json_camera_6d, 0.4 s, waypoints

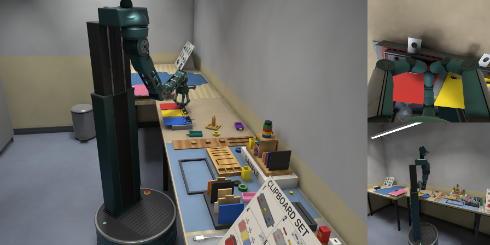R -11 -120 2083, -2 92 40, -16 39 -91, 7, tips 0 -13 137, 10 6 137, -10 6 137. Base. Camera 1569, 1 -92 -40
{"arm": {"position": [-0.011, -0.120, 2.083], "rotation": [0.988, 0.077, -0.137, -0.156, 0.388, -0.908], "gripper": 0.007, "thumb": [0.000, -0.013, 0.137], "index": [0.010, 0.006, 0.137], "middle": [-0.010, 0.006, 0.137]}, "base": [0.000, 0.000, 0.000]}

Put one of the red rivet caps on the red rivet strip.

{"arm": {"position": [-0.011, -0.121, 2.083], "rotation": [0.988, 0.077, -0.137, -0.156, 0.388, -0.908], "gripper": 0.016, "thumb": [0.000, -0.018, 0.137], "index": [0.014, 0.008, 0.137], "middle": [-0.014, 0.008, 0.137]}, "base": [0.000, 0.000, 0.000]}
